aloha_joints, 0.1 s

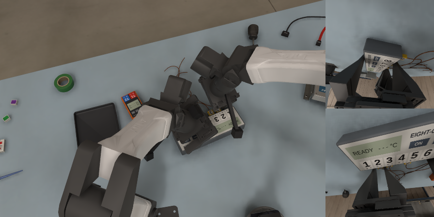R joints 51 31 87 45 102 34, 347 33 874, 34 10 -94, -26 97 1, 21. L joints 30 -12 140 26 68 -38, 273 131 876, 16 -53 -83, 96 28 0, 75. Camera -81 196 1670, 50 0 -87, -14 -99 -8
[0.527, -0.209, 2.449, 0.451, 1.182, -0.670, 1.00, 0.882, 0.544, 1.511, 0.784, 1.773, 0.594, 0.28]

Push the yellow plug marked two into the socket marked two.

[0.527, -0.218, 2.445, 0.462, 1.182, -0.670, 1.00, 0.882, 0.537, 1.509, 0.789, 1.773, 0.594, 0.28]
